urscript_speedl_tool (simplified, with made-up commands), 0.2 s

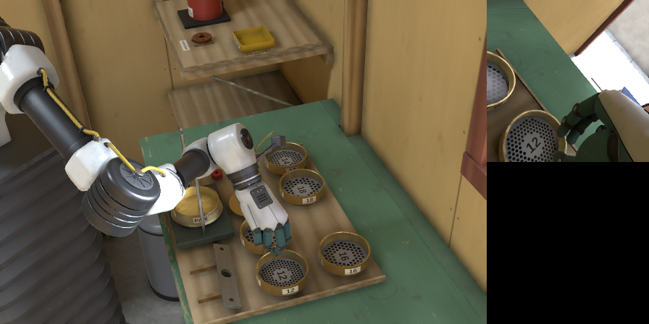R -4 907 933, -2 100 1, 57 2 -82, 15, tips 15 32 124, 24 62 125, 6 62 125, -10 40 66, -22 39 59. Base. Camera 1820, -4 60 80, 100 7 0

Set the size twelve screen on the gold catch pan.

speedl(in_tool([-0.008, 0.123, 0.049, -0.01, 0.02, 0.68]), a=5)
rq_move(215)
set_thumb([0.000, 0.000, 0.000])
set_index([0.000, 0.000, 0.000])
set_middle([0.000, 0.000, 0.000])
set_ring([0.000, 0.000, 0.000])
set_little([0.000, 0.000, 0.000])
set_base([0.000, 0.000, 0.00])
